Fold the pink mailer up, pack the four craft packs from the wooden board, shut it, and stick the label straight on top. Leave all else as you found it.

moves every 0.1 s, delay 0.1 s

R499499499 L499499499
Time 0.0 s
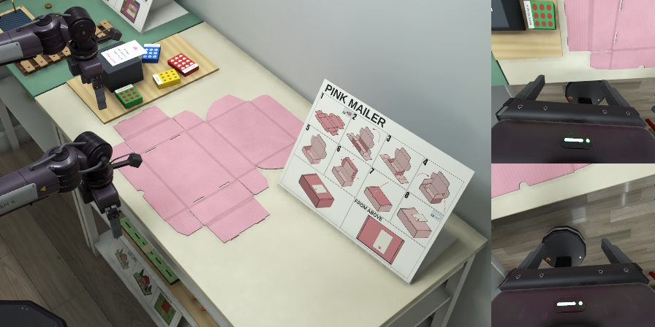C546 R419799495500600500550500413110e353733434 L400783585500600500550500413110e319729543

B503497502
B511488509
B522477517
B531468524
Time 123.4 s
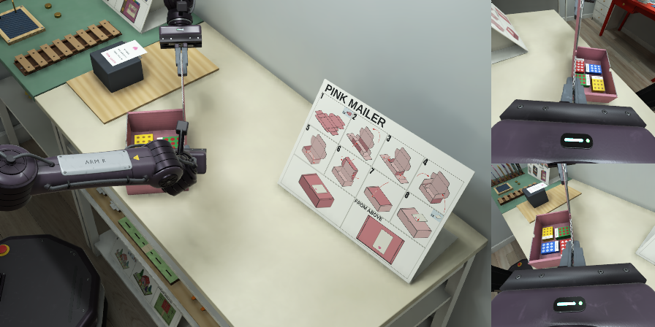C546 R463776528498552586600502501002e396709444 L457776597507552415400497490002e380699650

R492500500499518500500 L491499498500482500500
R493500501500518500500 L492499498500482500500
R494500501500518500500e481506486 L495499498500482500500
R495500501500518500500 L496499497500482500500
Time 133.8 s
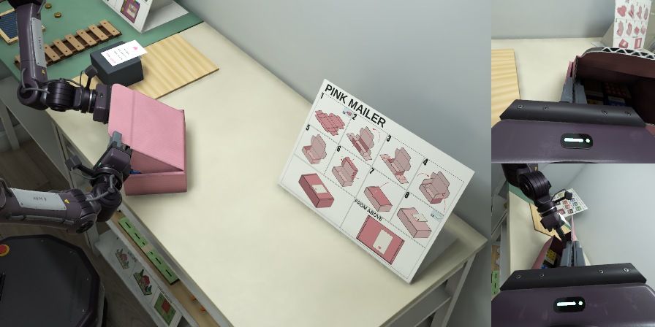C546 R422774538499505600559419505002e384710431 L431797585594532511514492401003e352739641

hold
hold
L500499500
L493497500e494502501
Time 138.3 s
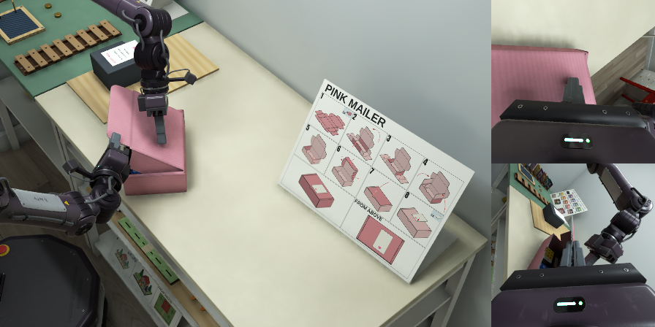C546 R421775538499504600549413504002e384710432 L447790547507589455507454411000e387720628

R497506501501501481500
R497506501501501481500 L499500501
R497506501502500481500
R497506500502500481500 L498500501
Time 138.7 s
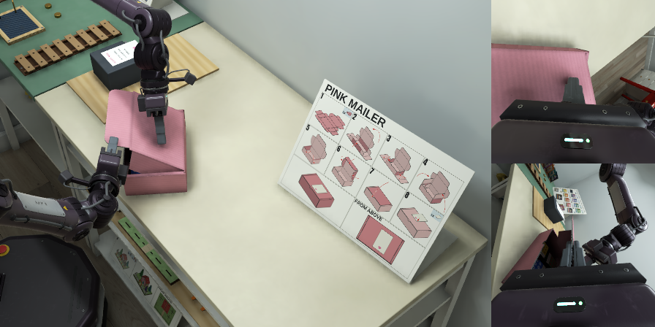C546 R420779538500502600525403502002e385712434 L447790547507589455507455411000e387720628

R498507501501500481500 L498500500
R498507501501500481500
R499506501501501481500 L498500500
R499506501502501481500
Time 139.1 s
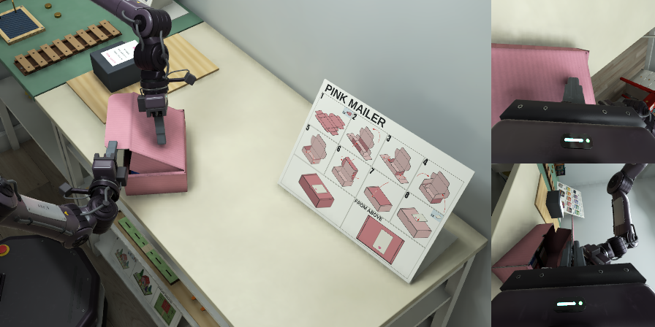C546 R419782538500500600497400500002e386716437 L447790547507589455507455411000e387720628

R500506501502500481500 L498500501
R500506501501500481500
R501506501501500481500 L498500501
R501506501501500481500e504510513
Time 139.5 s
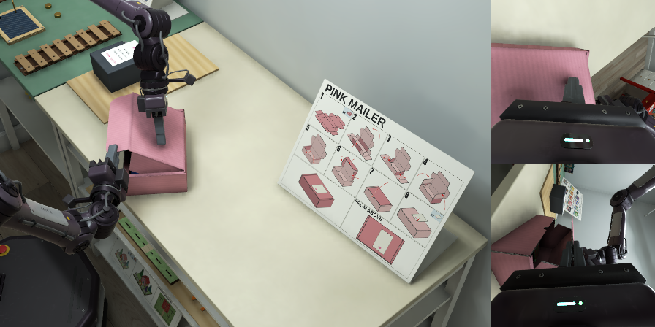C546 R419785538500497600473404497002e386719440 L447791547507589455507455411000e387720628

R501506501501501481500 L498501501
R502506501501501481500
R502505501502500481500
R503505501502500481500 L498500501
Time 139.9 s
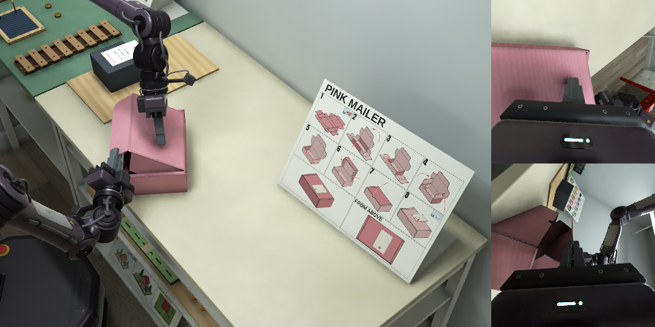C546 R420788538499495600444417496002e387723444 L447791547507589455507454411000e387720628

R503505501501501482500
R504504501501501482500 L498501500
R504504501502500482500
R504504501502500481500
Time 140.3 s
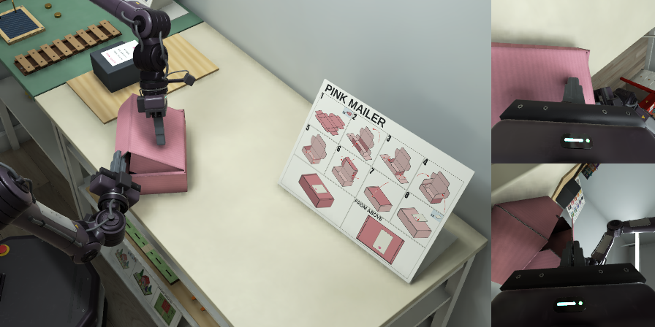C546 R422790538497493600424436494002e387727449 L446791547507589455507454411000e387720628

R504504501501501481500
R504503501501501483500 L498500500
R502501501501501490500
R500500501500501498500 L498500500
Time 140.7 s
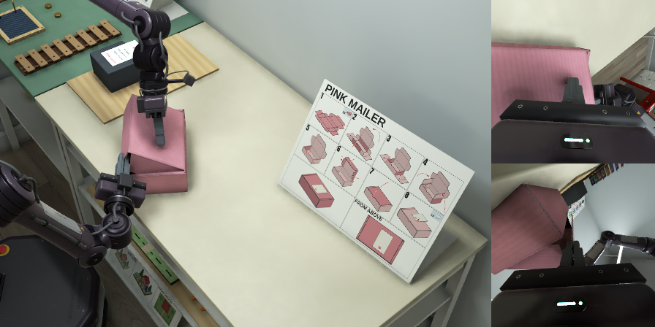C546 R424792538495492600409459492002e386732454 L446791547507589455507455411000e387720628

R498497500500500507500
R495496500499500514500
R494495500499501517500
R494495500499500518500
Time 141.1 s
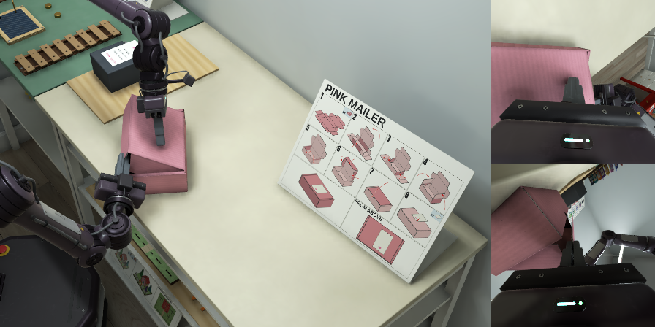C546 R424792538495492600411455492002e386731452 L446791547507589455507455411000e387720628

R494495500499500518500
R494494500499500518500
R494494500499500518500
R495494500499500517500
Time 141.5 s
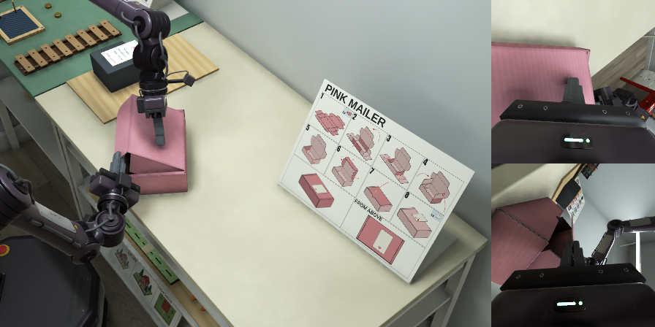C546 R421790538498494600429429494002e386727447 L446791547507589455507454411000e387720628

R495494500499500517500e502493495
R496493501499500517500
R496493501499500517500
R496493501499500516513
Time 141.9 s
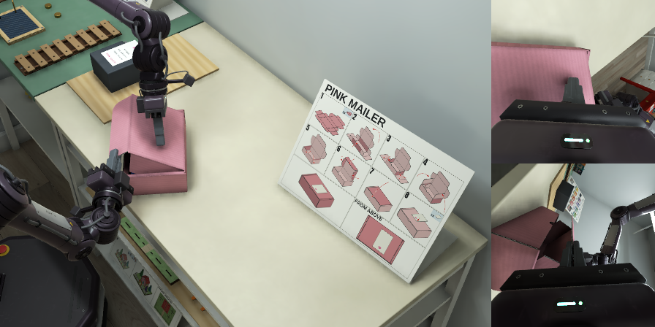C546 R420788538499496600451413496002e387723444 L446791547507589455507454411000e387720628

R497495501499500510500
hold
hold
hold
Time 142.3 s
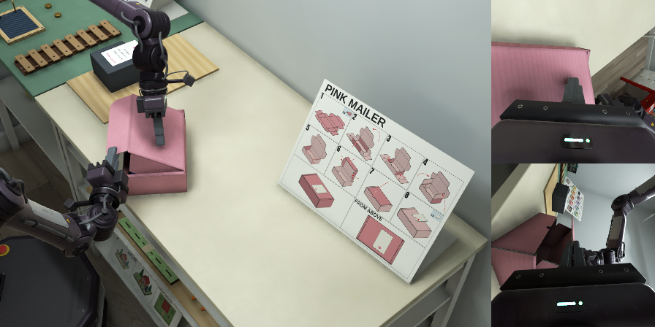C546 R419787538500497600465406497002e386720441 L446791547507589455507454411000e387720628

R499500500
hold
hold
hold
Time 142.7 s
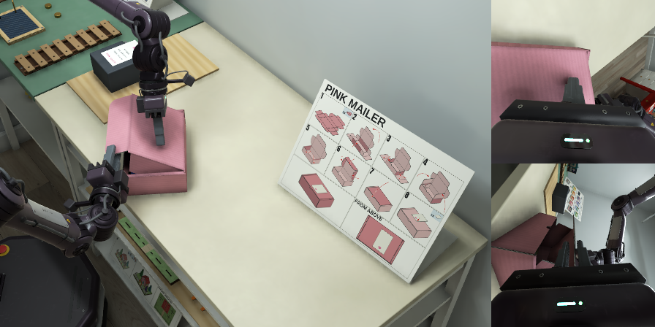C546 R419787538500497600465406497015e386720441 L446791547507589455507454411000e387720628

R487504501
R476507501500500501500
R476507503497500504500
R483505505493499507496
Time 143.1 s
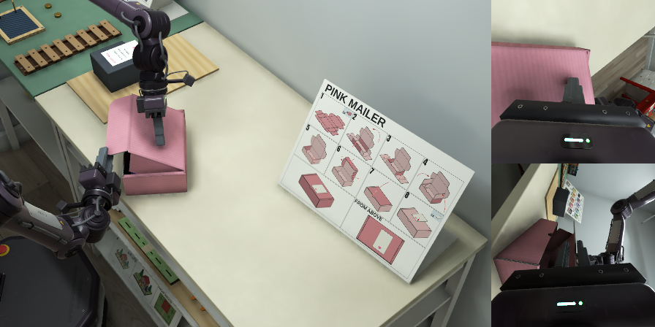C546 R413789538500498600466406498015e385721441 L446791547507589455507454411000e387720628

R492501507491499510500e504485493
R497499508489498512494e503484491
R498498508488498513500e503484492
R499498508488498513500e504485494
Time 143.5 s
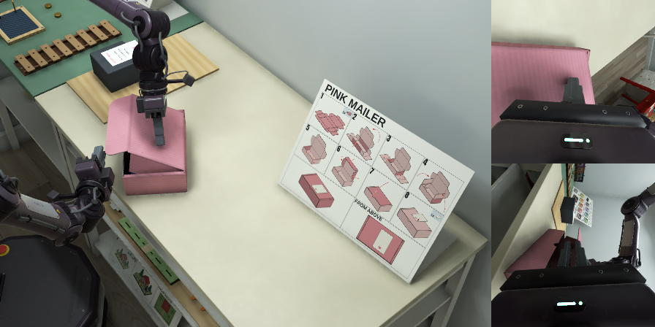C546 R410790541497512599482402511008e387715437 L446791547507589455507454411000e387720628

R499498508489498513500e507485498
R499498507489498513500
R498497507488498513500
R498498507488499513492
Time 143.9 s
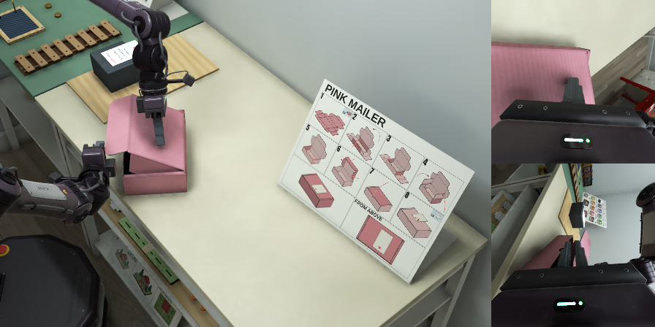C546 R410789544491527596501404527008e389708436 L446791547507589455507454411000e387720628

R501500508488498511500
R504502507490498507500
R508507505494498498500
R512511503499498488500
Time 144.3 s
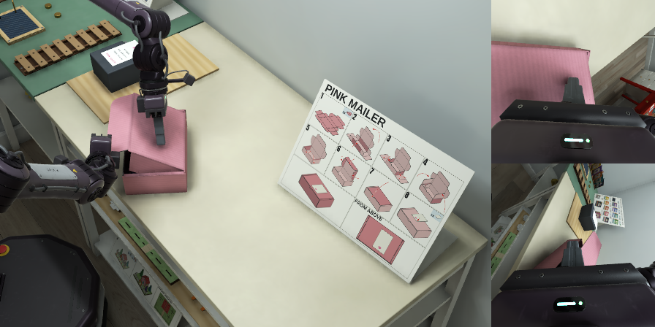C546 R410789547484540590513410542000e393703438 L446791547507589455507454411000e387720628

R512511503502497483500e501511507
R513511502502497482500e499512505
R514510502502498484500e502509507
R516508502502498486500
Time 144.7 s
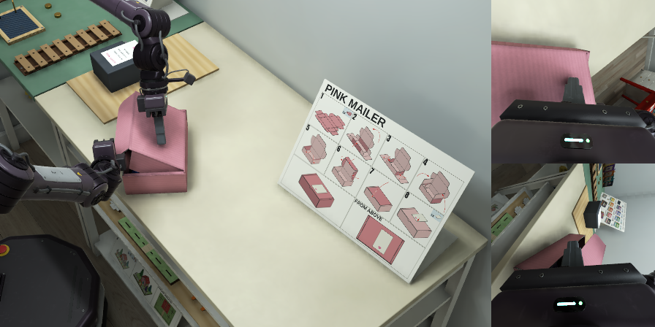C546 R415796547490543590491410542000e394706441 L447791547508589455507455411000e387720628

R518506503501498491500
R519504503
R513501503
R506498502
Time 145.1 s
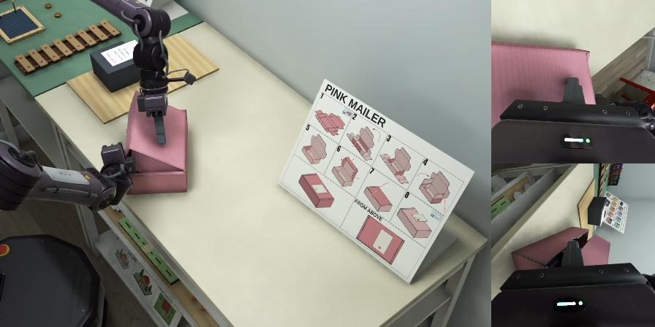C546 R421799548492543590482411541000e396709444 L447790547508589455507454411000e387720628

hold
hold
R501499503501502499500 L495507500
R501501505501503499500 L495510500500501501500
L495513500
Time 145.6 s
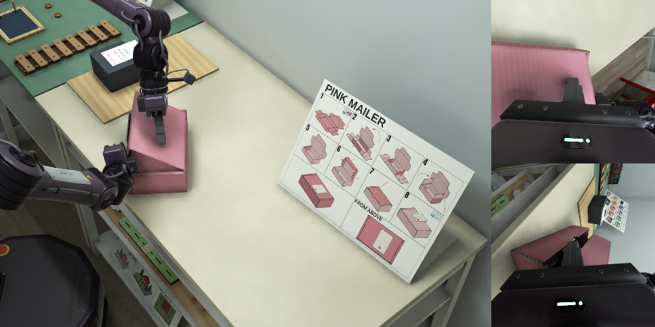C546 R422799548492543590482411541000e396709445 L447791547508589455507454411000e387720628

L496513501500501500500
L497512501500501500500
L498511501501501500500
hold
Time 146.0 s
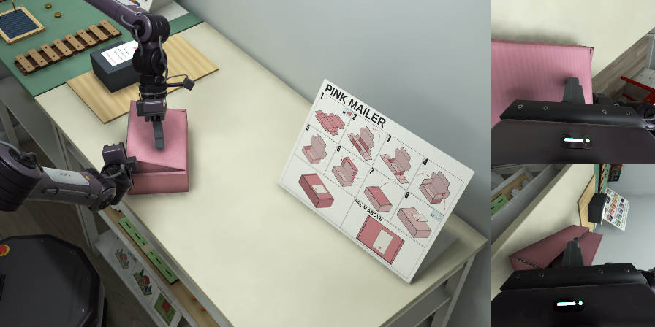C546 R421800549494542590483410541000e396710445 L446795547507589454506454411000e386722628

L497504501
hold
hold
R494494500 L497507501
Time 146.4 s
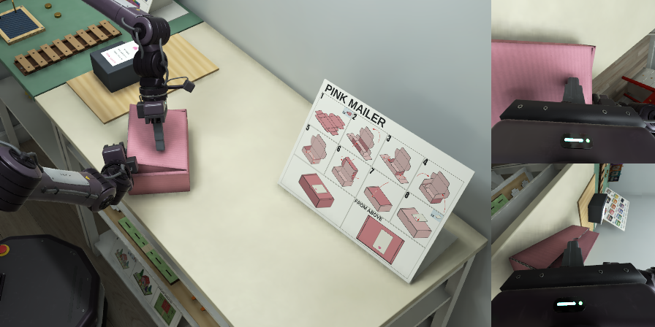C546 R421800549494542590483410541000e396710445 L446796547507589455505455411000e386722627

R487488497 L496510501500499501500
R485481489 L496510501
R488475482 L496508501500499500500
R492471478e484481475 L496508501501498500500e500500498
